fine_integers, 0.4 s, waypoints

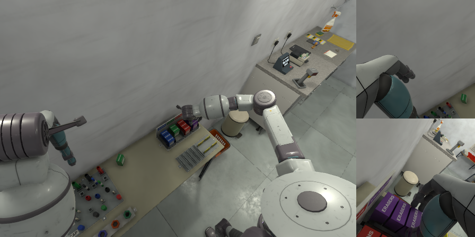R 754 -326 91, -2 -3 -100, 1 -100 3, 46, tips 21 24 153, 34 90 154, 10 91 154. L 681 423 686, 0 0 -100, -100 0 0, 119, tips 21 14 152, 30 -130 154, 6 -130 154. Base. Camera 280 344 1197, 41 -42 -81, -63 -77 8
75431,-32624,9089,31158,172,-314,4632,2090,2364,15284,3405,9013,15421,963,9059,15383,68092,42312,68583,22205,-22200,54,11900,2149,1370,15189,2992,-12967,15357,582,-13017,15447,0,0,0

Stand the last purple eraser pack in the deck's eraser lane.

75439,-32635,9081,31152,172,-314,4587,2068,2308,15299,3390,9043,15347,964,9118,15440,68100,42301,68571,22204,-22200,52,11900,2149,1370,15189,2992,-12967,15357,582,-13017,15447,14,4,1
